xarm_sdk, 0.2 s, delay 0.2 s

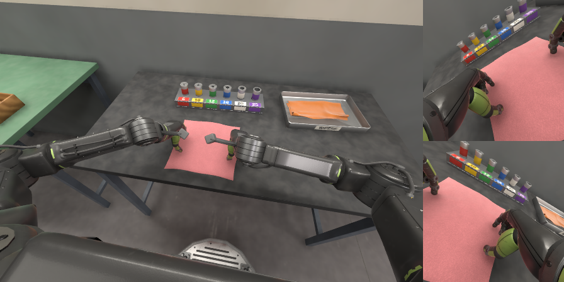R 468 5 17, 7 17 -98, 100 -3 7, 33, tips 15 14 124, 15 80 125, 6 43 74, -10 40 66, -21 39 59. L 473 192 17, 6 -17 -98, -100 2 -6, 33, tips 14 -14 124, 15 -80 125, 7 -44 74, -10 -40 66, -22 -39 59. Base. Head 10 52. Camera 95 14 541, 61 10 -79, 17 -99 0
right.set_servo_cartesian([467.7, 4.7, 16.8, 176.0, -10.1, 89.0])
right.set_gripper_position(289)
right.move_thumb(15.2, 14.1, 124.1)
right.move_index(15.5, 80.0, 124.9)
right.move_middle(6.0, 43.5, 74.4)
right.move_ring(-9.8, 39.9, 65.9)
right.move_little(-21.1, 39.5, 59.3)
left.set_servo_cartesian([473.4, 191.9, 17.1, -176.3, -9.7, -91.8])
left.set_gripper_position(294)
left.move_thumb(14.2, -13.7, 124.2)
left.move_index(15.3, -80.1, 125.3)
left.move_middle(6.5, -43.7, 74.0)
left.move_ring(-9.9, -40.2, 65.9)
left.move_little(-21.9, -39.5, 59.4)
base.move(0.0, 0.0, 0.0)
head.move(9.6, 52.0)

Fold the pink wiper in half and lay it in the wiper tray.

right.set_servo_cartesian([469.9, 4.7, 13.2, 175.9, -10.0, 89.0])
right.set_gripper_position(300)
right.move_thumb(14.9, 12.9, 124.8)
right.move_index(15.5, 80.2, 124.9)
right.move_middle(6.0, 43.5, 74.5)
right.move_ring(-9.8, 40.4, 65.7)
right.move_little(-20.8, 39.5, 59.3)
left.set_servo_cartesian([475.6, 191.7, 13.8, -176.3, -9.6, -91.7])
left.set_gripper_position(299)
left.move_thumb(16.1, -13.3, 124.1)
left.move_index(15.3, -79.6, 125.3)
left.move_middle(6.5, -43.7, 73.7)
left.move_little(-21.8, -39.6, 59.2)
base.move(0.1, -0.1, 0.0)
